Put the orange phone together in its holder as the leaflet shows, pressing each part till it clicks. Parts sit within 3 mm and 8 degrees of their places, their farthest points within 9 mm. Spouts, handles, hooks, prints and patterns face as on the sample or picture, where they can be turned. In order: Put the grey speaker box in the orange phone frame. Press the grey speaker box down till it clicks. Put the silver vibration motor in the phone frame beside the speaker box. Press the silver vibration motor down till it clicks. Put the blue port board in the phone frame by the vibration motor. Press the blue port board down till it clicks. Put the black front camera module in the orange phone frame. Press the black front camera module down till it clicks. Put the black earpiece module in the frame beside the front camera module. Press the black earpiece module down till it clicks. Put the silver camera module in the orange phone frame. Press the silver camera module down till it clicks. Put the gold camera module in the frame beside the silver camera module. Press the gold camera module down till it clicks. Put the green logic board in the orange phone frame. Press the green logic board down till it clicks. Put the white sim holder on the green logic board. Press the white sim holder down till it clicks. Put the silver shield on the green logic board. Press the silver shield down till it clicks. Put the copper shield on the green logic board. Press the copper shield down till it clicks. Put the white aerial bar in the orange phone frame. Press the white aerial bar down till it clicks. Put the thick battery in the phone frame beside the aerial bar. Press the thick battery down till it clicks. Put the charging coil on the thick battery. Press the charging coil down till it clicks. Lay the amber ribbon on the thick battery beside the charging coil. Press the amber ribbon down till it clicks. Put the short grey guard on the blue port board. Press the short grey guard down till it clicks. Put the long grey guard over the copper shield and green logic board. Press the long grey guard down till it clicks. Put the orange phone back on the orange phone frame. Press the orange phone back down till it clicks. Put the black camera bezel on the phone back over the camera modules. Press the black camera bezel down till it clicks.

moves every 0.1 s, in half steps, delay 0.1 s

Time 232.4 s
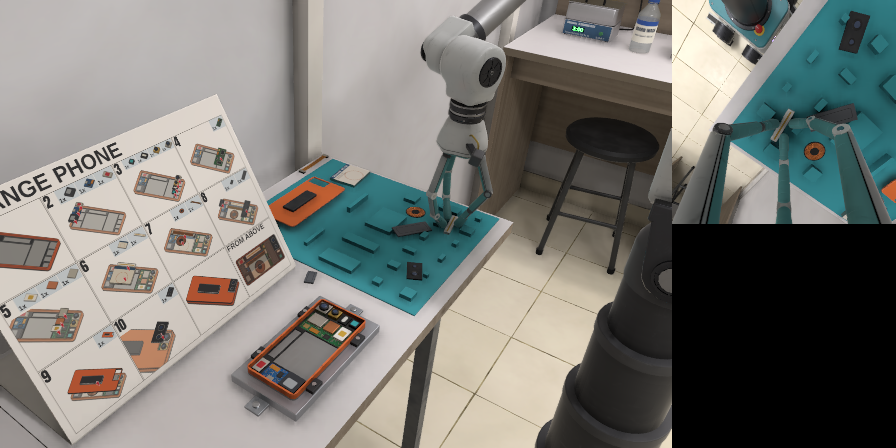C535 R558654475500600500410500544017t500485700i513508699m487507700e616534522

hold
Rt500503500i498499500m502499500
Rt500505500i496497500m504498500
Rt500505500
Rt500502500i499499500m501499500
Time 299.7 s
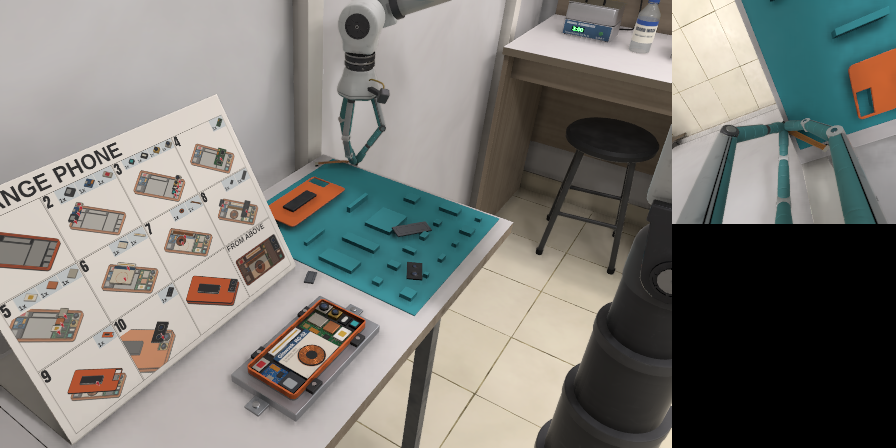C535 R517654534500600500400500495000t500495699i506503699m494503700e598547517

hold
hold
hold
Rm507497497
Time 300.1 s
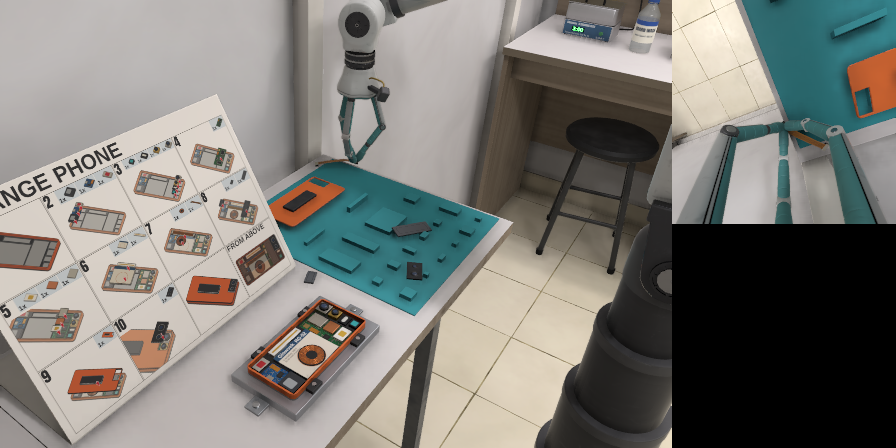C535 R517653534500600500400500495000t500495699i506503699m494503700e598546517

hold
hold
Rm506497498
hold
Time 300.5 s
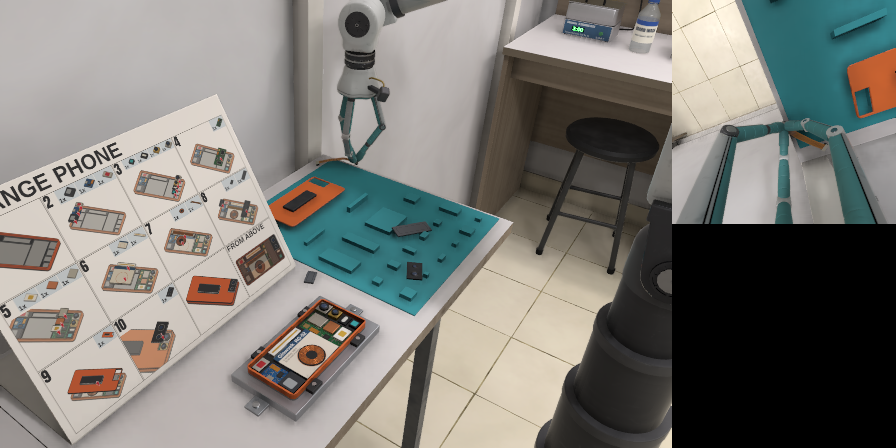C535 R517653534500600500400500495000t500495699i506503699m494503699e598546517

hold
R500494493500502500500
R500492486500506500500
R496488476500512500500
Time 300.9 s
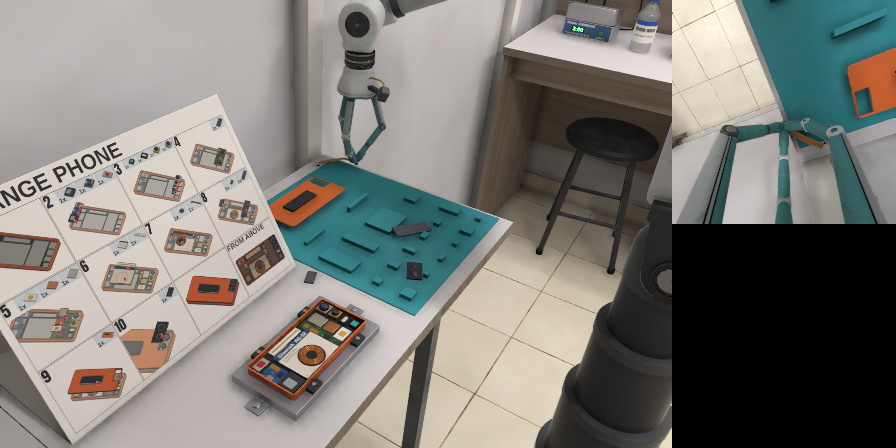C535 R517653534500600500400500495000t500495699i506503699m494503700e598546517

R491484470500516500500
R489478466500516500500
R487472467500514500500
R486470469500510500500e481464501
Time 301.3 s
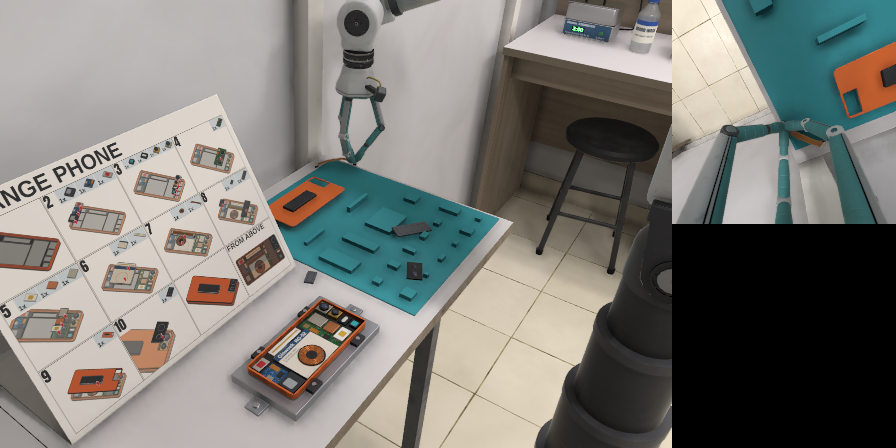C535 R516652531500600500400500502000t500495699i506503699m494503700e598545517

R487468477500508500500e466428499
R493474490500506500500e467422498
R497480499e479446497
R503490501500504500500
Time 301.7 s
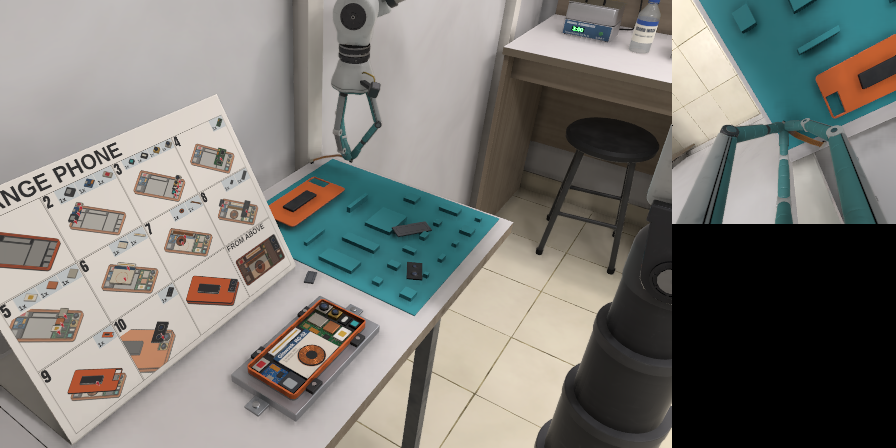C535 R514648526500600500400500507000t500495699i506503699m494503700e594536517

hold
hold
Rm505497498
hold
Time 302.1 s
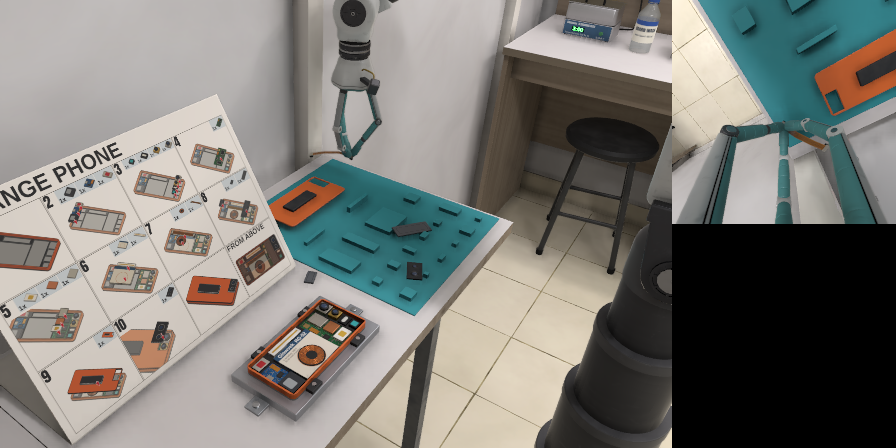C535 R514646527500600500400500509000t500495699i506503699m494503700e593533517

Rm506497498
hold
hold
hold
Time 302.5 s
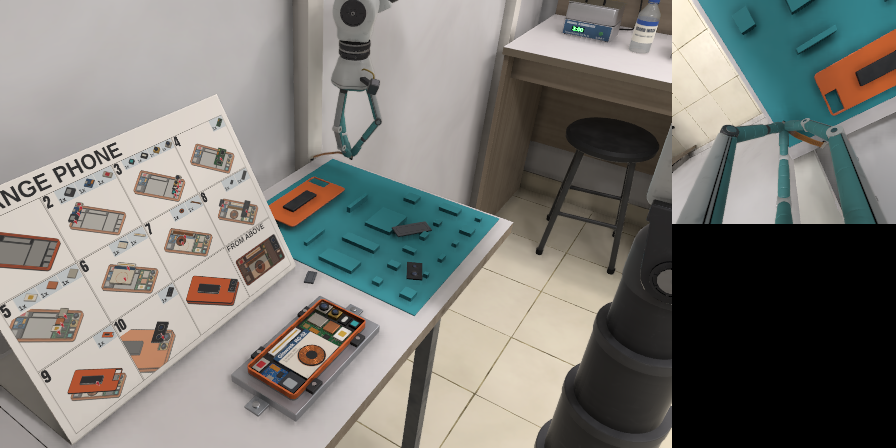C535 R514646527500600500400500509000t500495699i506503699m495503700e593533517

R509496492500494500500
R517496486500488500500
R529502478501480502500
R537510472501478502500
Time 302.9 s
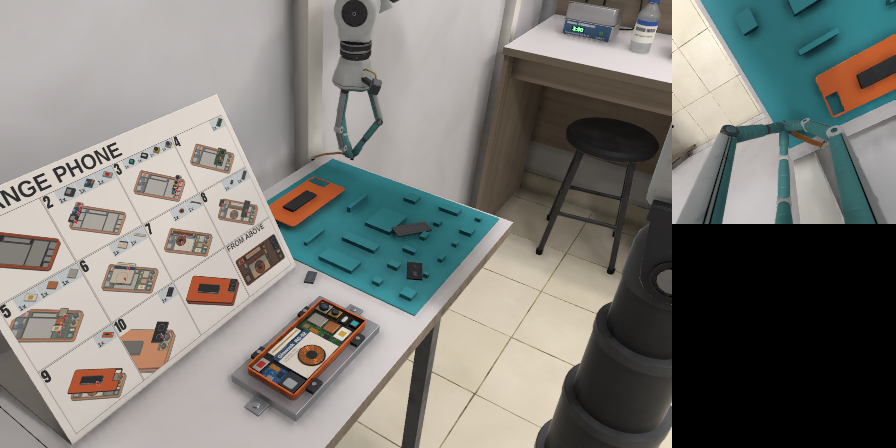C535 R515646526500600500400500507000t500495699i506503699m495503700e594532518

R535522474500482500500
R527530479500488500500
R515532487
R507528493
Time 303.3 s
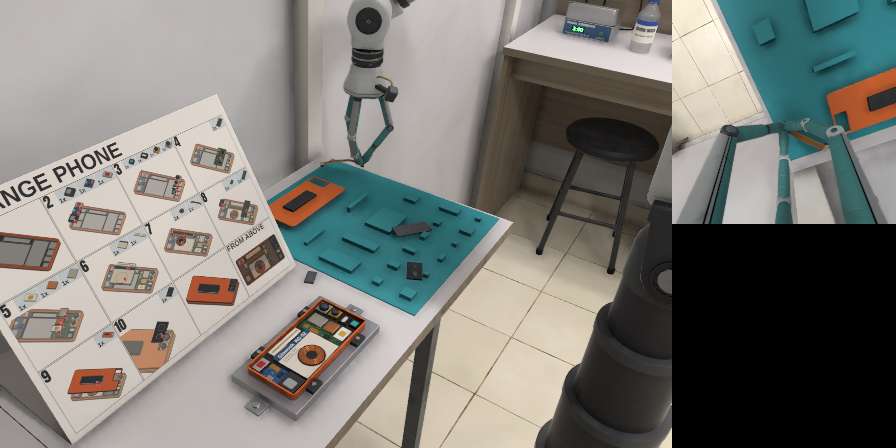C535 R520649522500600500400500497000t500495699i506503699m495503700e598533519

R504518495
R502512496
hold
Rm505497498
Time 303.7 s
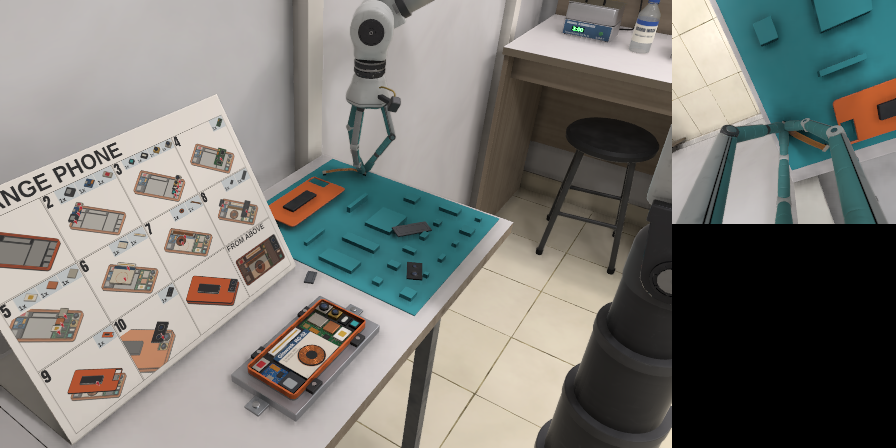C535 R521653522500600500400500495000t500495699i506503699m495503700e598535519

hold
hold
hold
Rt500501500i497499499m503498499
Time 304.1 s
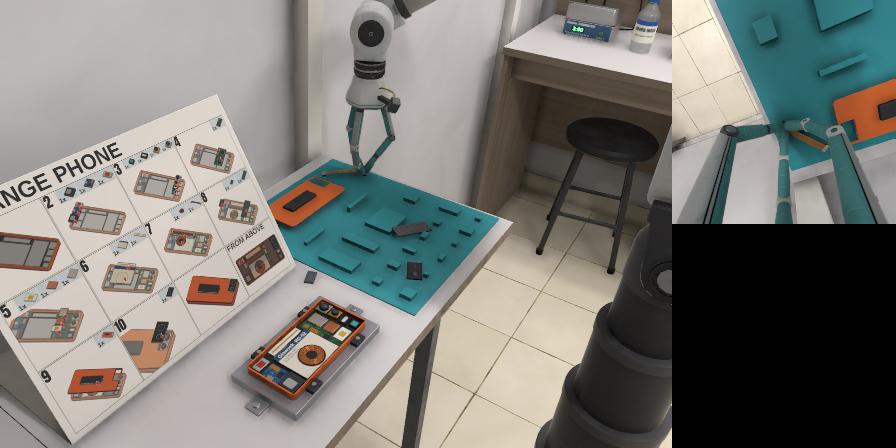C535 R521654522499600500400499495000t500495699i506503699m494503700e598535519

Rt500496500i501501499m498501499
Rt500492501i505504500m494504500
Rt500492500i507504500m493504500
Rm494504501
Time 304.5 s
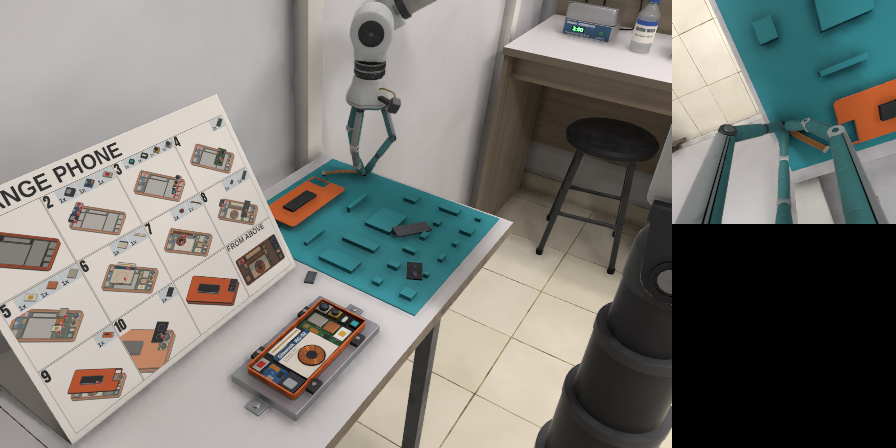C535 R521654522500600500400500495005t500491699i508504699m493504699e598535519

Rt500498500m497501500
Rm499500500
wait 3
R501494497
R501492497
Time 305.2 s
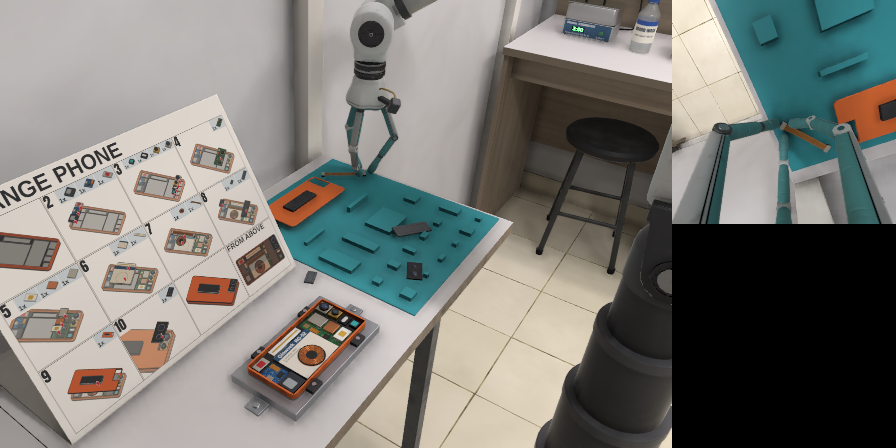C535 R521654522500600500400500496017t500485699i513507699m487507699e598535519

R501492497
hold
hold
hold
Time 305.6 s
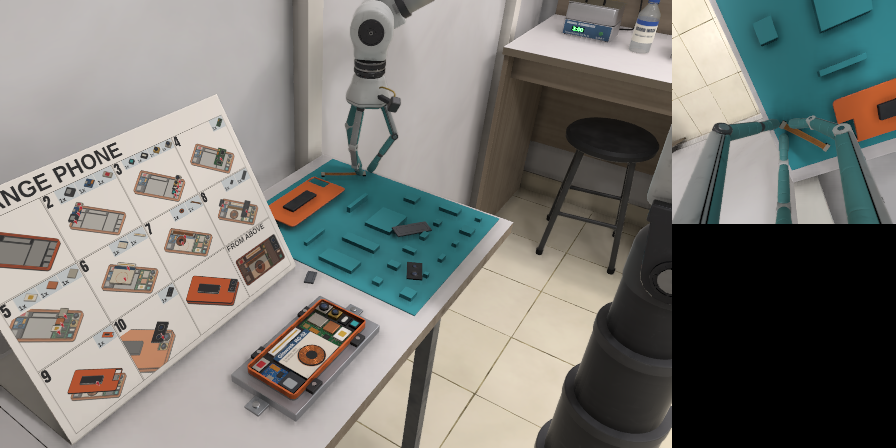C535 R521653522499600500400499496017t500485699i513507699m487507699e598535519

R504486492502484499500t500499500m500501500
R508478487502468499500
R510472486500442500500
R510474486500422500500
R507478488500408500500
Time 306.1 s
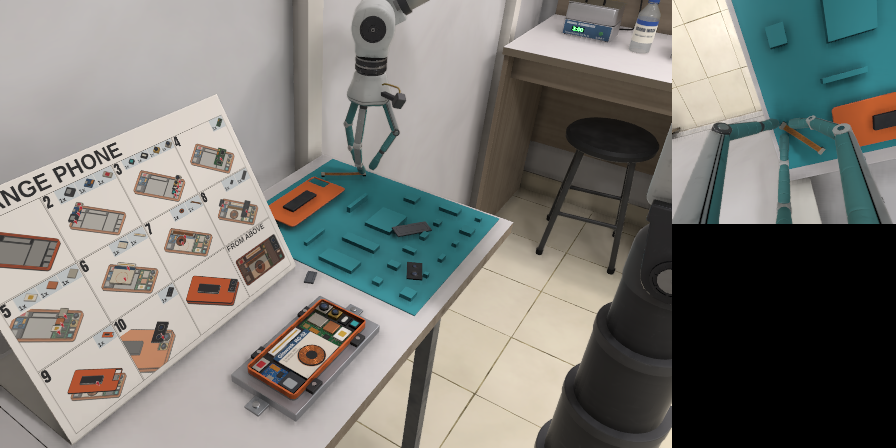C535 R522651521500600500402500481018t500484699i513507699m487508700e599533519

R503480491500402500500e504496502
R499484491502400499500e500494500
R500486493502400499500e500496500
R498488494500398500500e503502501
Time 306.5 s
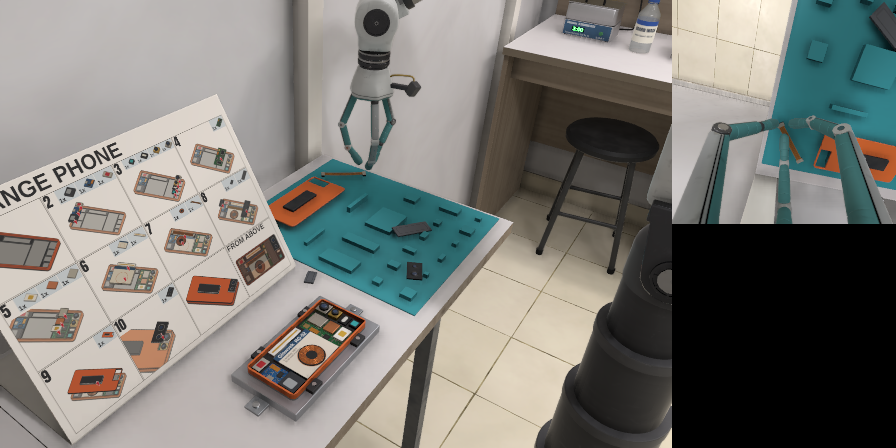C535 R522648520500600500425500434018t500484699i513507699m487508700e601532520

R498490494500398500500e503504501
R497492495500398500500
R497492495502400499500
R497492495502400499500
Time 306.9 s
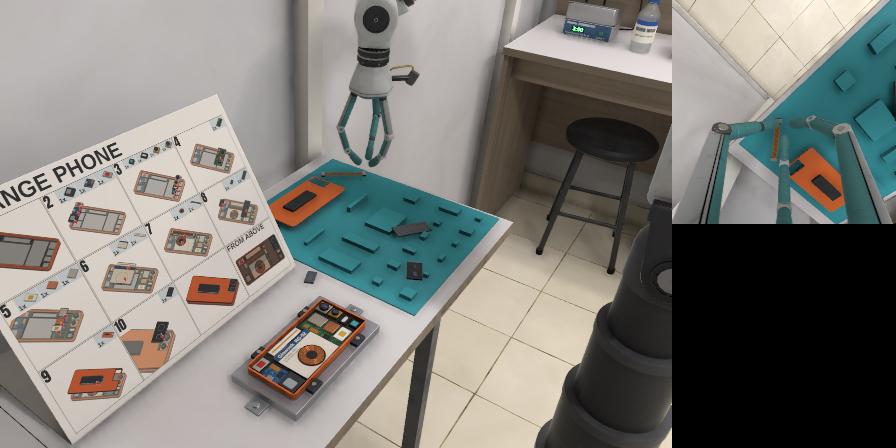C535 R522647519500600500472500404018t500484699i513507699m487508700e601532520

R495492496502398499500
R495494496500398500500
R495494496500398500500
R495494496500400500500
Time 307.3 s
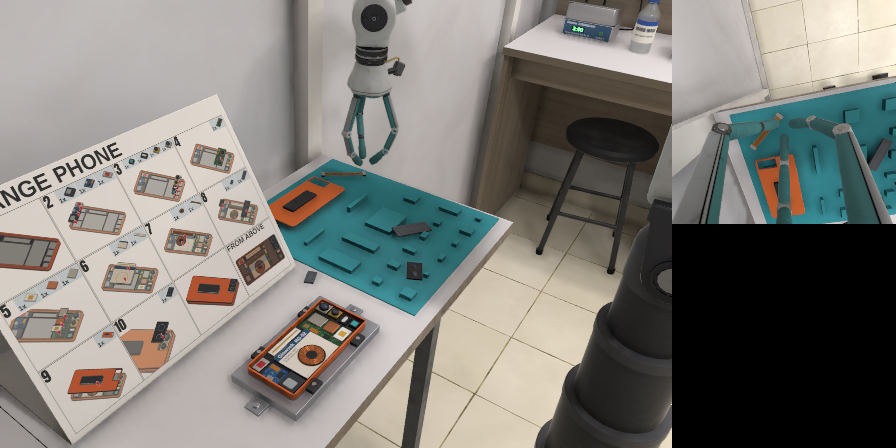C535 R521646519500600500528500404018t500484699i513507699m487508700e601532520

R493494497500400500500e492502498
R493494497500398500500
R493496497500398500500
R493494497500398500500
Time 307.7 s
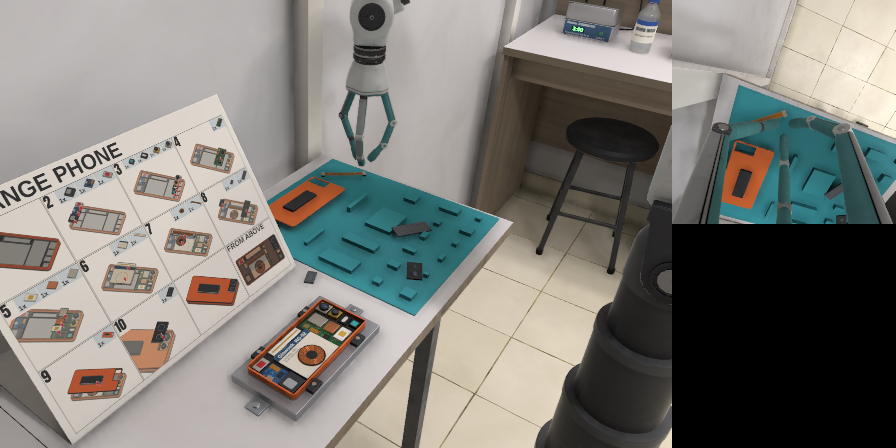C535 R520645519500600500570500429018t500484699i513507699m487508700e600533520

R493496497500398500500
R492496498500400500500
R493498500500400500500
R493498500500400500500
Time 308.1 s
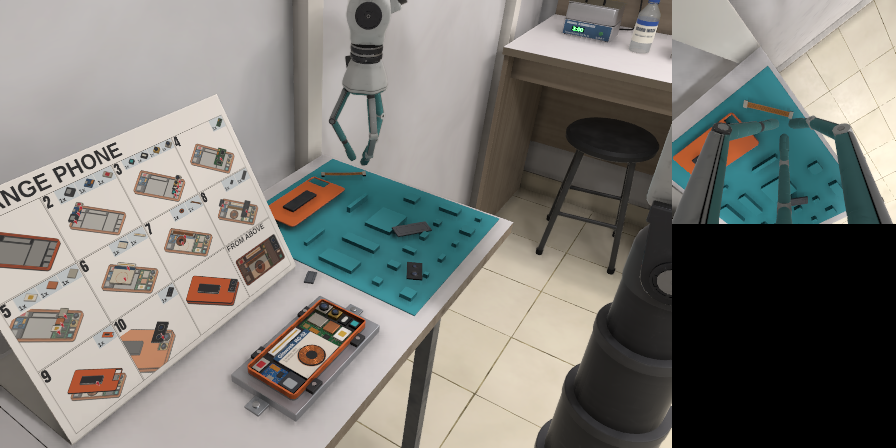C535 R519645519500600500599500485018t500484699i513507699m487508700e599534519

R493498500501398502500e496504498
R490498500501398502500
R488498501501398502500
R488500501500398500500
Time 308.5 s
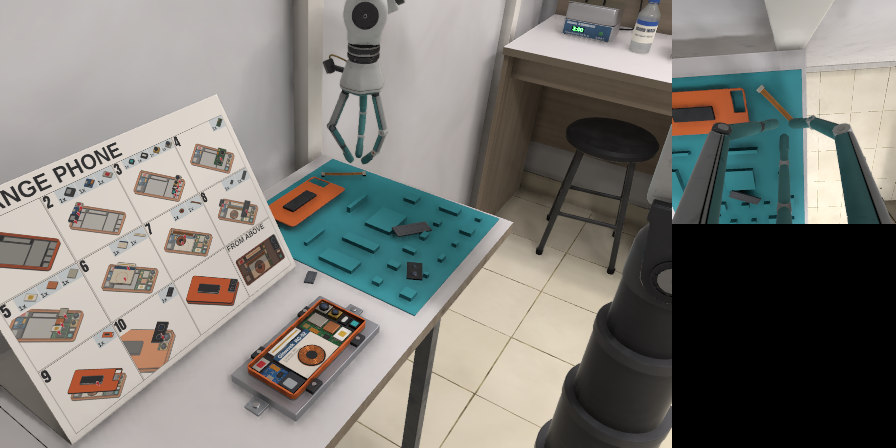C535 R518645519500600500594500534018t500484699i513507699m487508700e598534519

R488500501502398499500
R487500502502398499500
R484500501500400500500
R483502504500404500500
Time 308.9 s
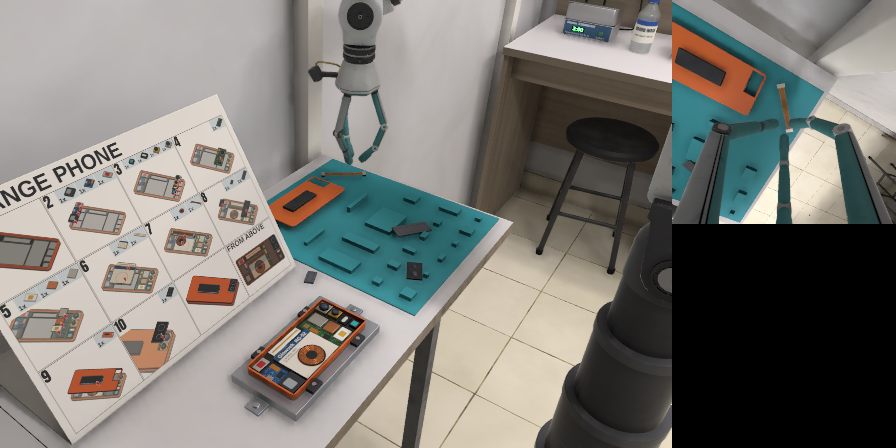C535 R515646520500600500555500584018t500484699i513507699m487508700e597535518

R483504507500412500500
R481504508500428500500
R481504508500448500500
R486504505500468500500
